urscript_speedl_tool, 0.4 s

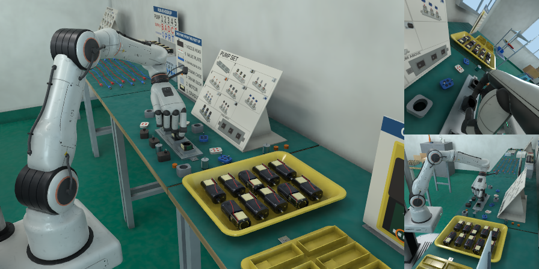R -108 555 1201, -2 100 0, 41 1 -91, 16, tips 25 40 154, 25 92 156, 9 64 89, -14 61 80, -31 59 72. Base. Camera 585, -1 42 91, 100 2 0

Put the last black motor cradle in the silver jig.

speedl(in_tool([-0.001, 0.000, 0.011, 0.00, 0.00, 0.00]), a=5)
rq_move(254)
set_thumb([0.000, 0.000, 0.000])
set_index([0.000, 0.000, 0.000])
set_middle([0.000, 0.000, 0.000])
set_ring([0.000, 0.000, 0.000])
set_little([0.000, 0.000, 0.000])
set_base([0.000, 0.000, 0.000])
